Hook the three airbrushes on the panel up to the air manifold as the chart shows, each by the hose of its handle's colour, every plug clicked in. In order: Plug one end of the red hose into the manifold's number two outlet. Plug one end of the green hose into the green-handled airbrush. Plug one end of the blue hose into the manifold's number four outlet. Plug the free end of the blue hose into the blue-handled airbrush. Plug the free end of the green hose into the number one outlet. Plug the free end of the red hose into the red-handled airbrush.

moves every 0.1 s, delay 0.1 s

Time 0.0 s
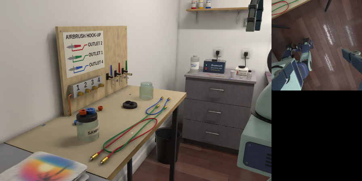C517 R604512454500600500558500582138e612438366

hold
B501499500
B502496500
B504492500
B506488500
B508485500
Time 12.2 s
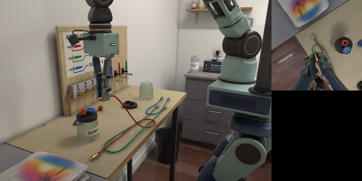C517 R472555409500600500429500570011e546458447

R495473546500520500500
R494482550500522500500
R494489552500523499500
R493495553500523499500
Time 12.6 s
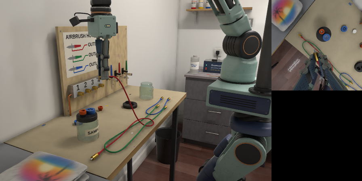C517 R470545430500600499453500588011e551452454

R493499553501523500500
R493502553501524500500
R493504553501524500500e497500509
R493510553501523500500
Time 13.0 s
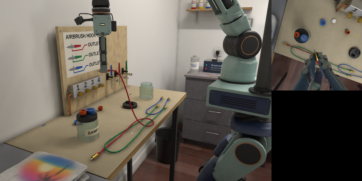C517 R467544453500600500487500599011e552451461

R494517549500521500500
R494525546500520500500
R494531544501519501500
R495536540501518501500
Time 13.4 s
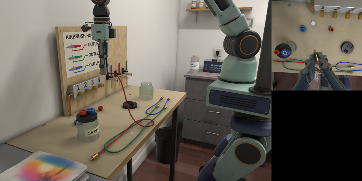C517 R464553474501600500519500598011e548453466

R495538536500516500500
R491537533500513500500
R485535531501511501500
R479529526501507501500
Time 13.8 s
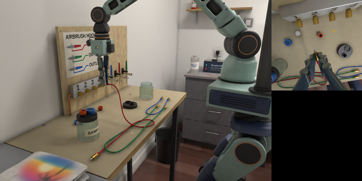C517 R461569489501600500540500592011e540460471

R476524519500504501500
R478518514
R482512510
R489505505
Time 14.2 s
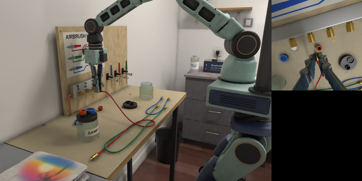C517 R452579498500600500545500589011e530472476

hold
hold
hold
R499500500500500499500
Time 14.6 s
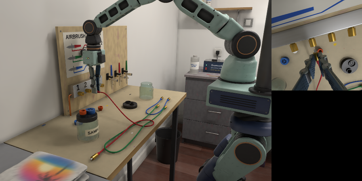C517 R450579498500600500545500589011e528474477

R498500501
R498500501499500498500
R498500502
R496500502
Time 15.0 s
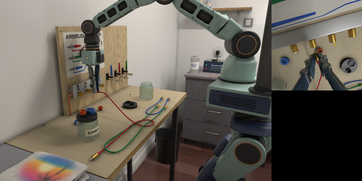C517 R449579498502600499545500589011e527476477

R495500503
R494500503
R493500504
R491499504
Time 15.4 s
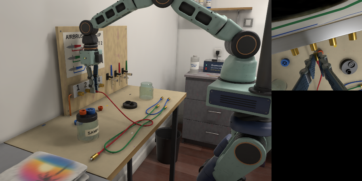C517 R447580500502600499545500589011e525479478

R490499505
R489499505
R489499505
hold
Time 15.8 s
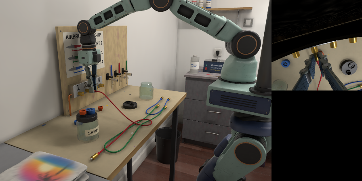C517 R446580500504600498545500589011e524482479

hold
R498499501
R503499498
R504499498
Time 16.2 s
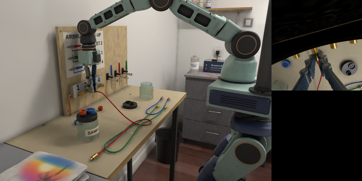C517 R446580500502600499545500589011e524482479

R503499498
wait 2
R502499499
R501500500500500499516
R500500500
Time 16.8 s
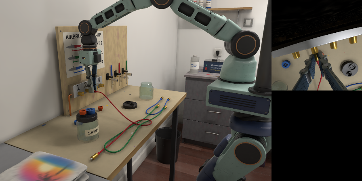C517 R446580500501600499545500589011e525480479

hold
hold
R501498499
R504489498
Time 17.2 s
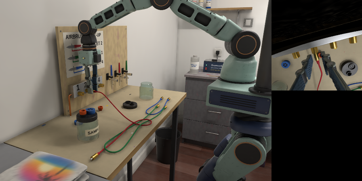C517 R446580500502600499545500589028e524481479

R509480497500502500500
R521477498500509500500
R534481501500517500500
R546490504500524500500
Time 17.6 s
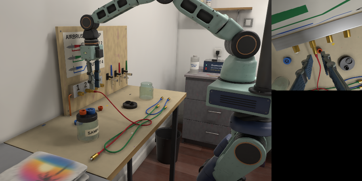C517 R450573500502600499550500587028e529473477

R551500506500529500500
R553505506500531500500e528471489
R554505507500532500500e528475489
R554504507500532499500
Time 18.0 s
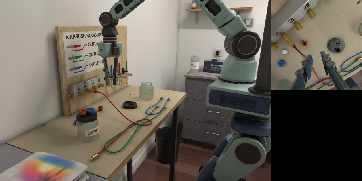C517 R471571502500600499581501559028e542458473

R554505508500532499500
R553505507500532499500
R553506506500531499500
R553510507501531499500
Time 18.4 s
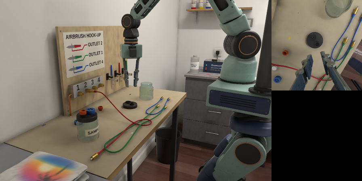C517 R495574505499600499599501515028e554449470

R551514507501530499500
R547521506500528499500
R540524505500523499500
R530523504500518499500
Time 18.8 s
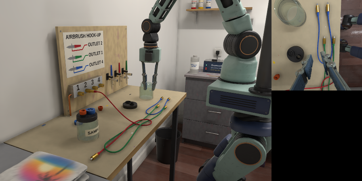C517 R516580508499600500596501471028e562444470

R520517503500512499500
R509509501500505499500
R503502500
hold
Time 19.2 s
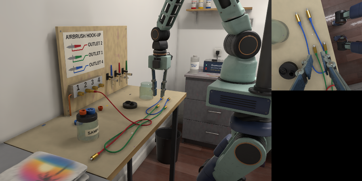C517 R526587509500600499588500452028e560445472

hold
R499508501500500500496
R498517502500501500500
R498524503
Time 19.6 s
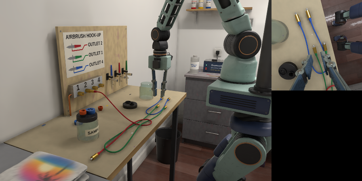C517 R526588509500600500588500453025e559446472

R498527502
R499523501
R500517501
R500511500
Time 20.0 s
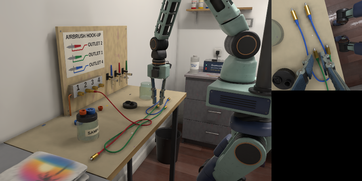C517 R525599510500600499588499452024e551452477

R500507500
R500503500
hold
hold
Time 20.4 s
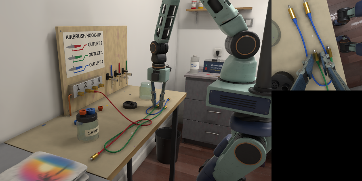C517 R525603510500600500588500452024e548454479

R500500500500500500476
hold
hold
hold
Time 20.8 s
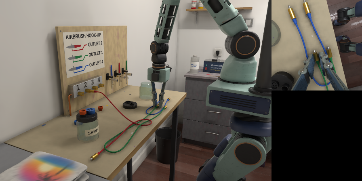C517 R525603510500600500588500452013e548454479

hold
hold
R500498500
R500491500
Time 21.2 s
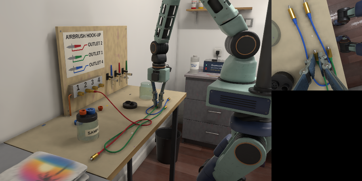C517 R525603510500600500588500452011e548454479

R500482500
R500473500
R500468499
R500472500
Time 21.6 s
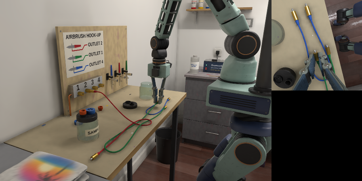C517 R525597510500600500588500452013e554449476

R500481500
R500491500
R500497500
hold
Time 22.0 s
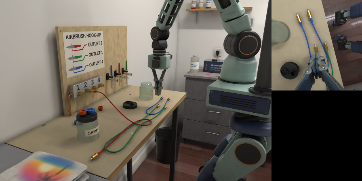C517 R525586510500600500588500452000e561445472

hold
R500500500500501500528
hold
hold
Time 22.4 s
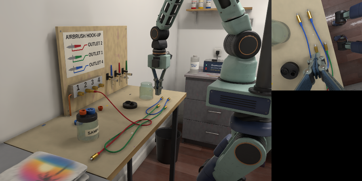C517 R525586510500600500587500451000e560445472

hold
hold
hold
hold
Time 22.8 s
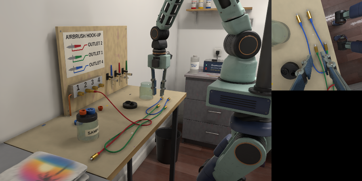C517 R525586510500600500587500451028e560445472

hold
R500509501500500500495
R500518501
R500526501500501500500
R500528501
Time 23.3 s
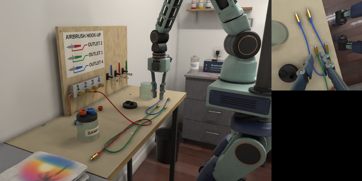C517 R525591510500600500587500451023e557447473

R501525501
R500519501
R500511500
R500507499
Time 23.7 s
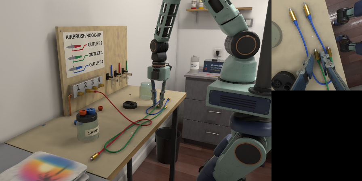C517 R525601511500600500587500450023e549453478

R500504500
hold
hold
R500500500500500500477
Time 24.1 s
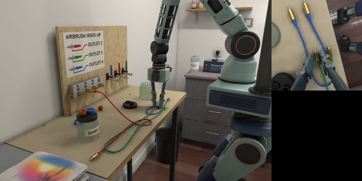C517 R525603511500600500587500450023e548454480

hold
hold
hold
hold
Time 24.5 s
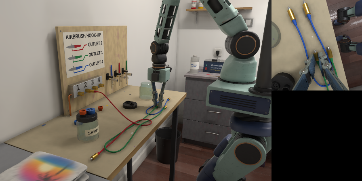C517 R525603511500600500587500450012e548454480

hold
R500498500
R500491500
R500482499
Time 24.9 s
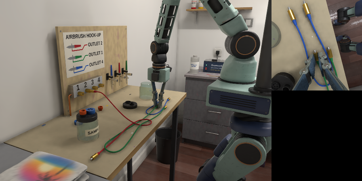C517 R525602511500600500587500450011e548454480

R500473500
R500468500
R500473500
R500481500
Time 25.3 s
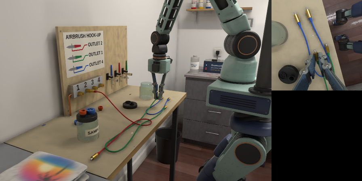C517 R525592510499600500587501451011e556448474

R500490500
R500497500
hold
hold
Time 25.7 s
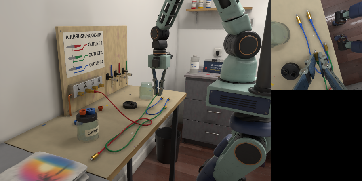C517 R525586510500600500587500451011e560445472

R499492508500496500500
R497483517500489500500
R494477528500482500500
R492476538500475500500
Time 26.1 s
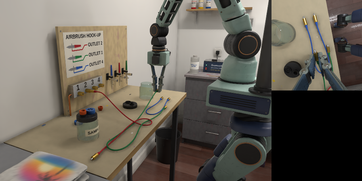C517 R524582515500600500592500461011e562444473

R491482545500470499500
R490490550500467499500
R489497552500466500500e484513528
R490501552500466501500e485515530
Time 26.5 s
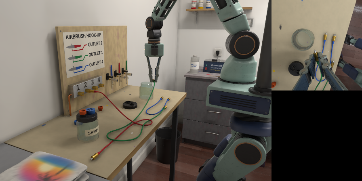C517 R520575536501600499600499505011e561446482

R490503552501465501500
R489503553501464501500
R489502552501465501500
R489502553500465500500
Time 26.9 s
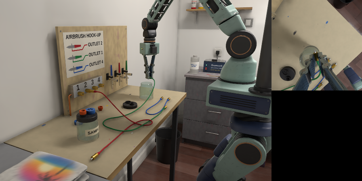C517 R516576558500600499584500555011e555453497

R487503551500468500500
R483504546501472501500
R477505538501480501500
R472507529501489501500
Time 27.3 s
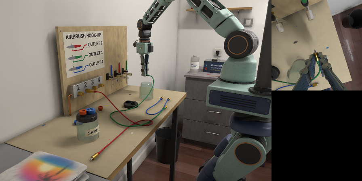C517 R510577579501600499551501586011e552465513

R473507519501495501500
R480505513
R489502506
hold
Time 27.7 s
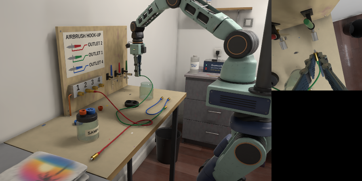C517 R500580587500600499545500589011e547476520

hold
hold
R498500504
R497500509
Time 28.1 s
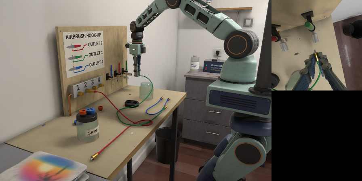C517 R499580587500600500546500589011e547477521

R496500510
R495500508
R494500505
R494500503
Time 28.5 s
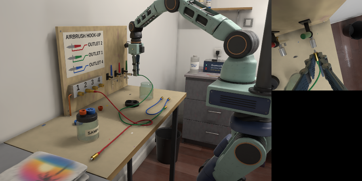C517 R497580591500600500546500589011e546480523

R493500503
R492500503
R491499504
R489499505
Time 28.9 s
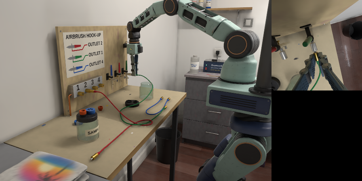C517 R495580592501600499546500589011e545484525

R489499506
R489499506
R491499504
R493499503
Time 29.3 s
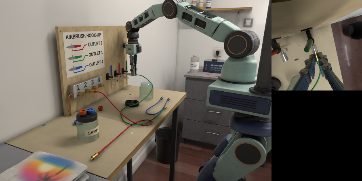C517 R494580592502600498546501589011e544487526

R497499501
R502500499
R503500498
hold
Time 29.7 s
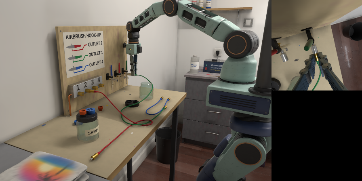C517 R494580592499600500546500589011e545485525

hold
R501500499
R500500500500500499517
hold
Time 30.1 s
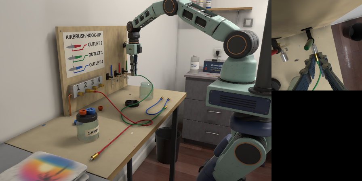C517 R494580592499600500546500589011e545484525

R500500500
hold
R500498500
R503490499
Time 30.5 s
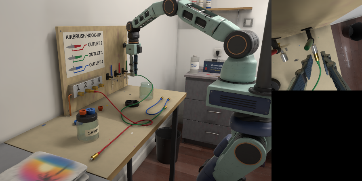C517 R494580592500600500546500589029e545485525

R507481496500501500500
R515477487500507500500
R523480477500514500500
R529489469500522500500
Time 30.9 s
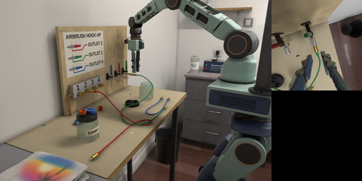C517 R499572589500600500552500585029e547478522

R532499464499528500500
R533505461499531500500e509469467
R533505460499531499500
R533505460499531499500
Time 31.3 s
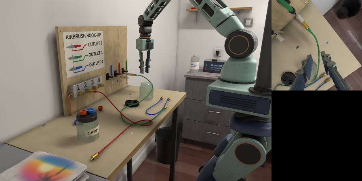C517 R512572573499600500582500557029e552461508

R534506461500532499500
R533505461500531499500
R532506461499530500500
R532510462499530500500
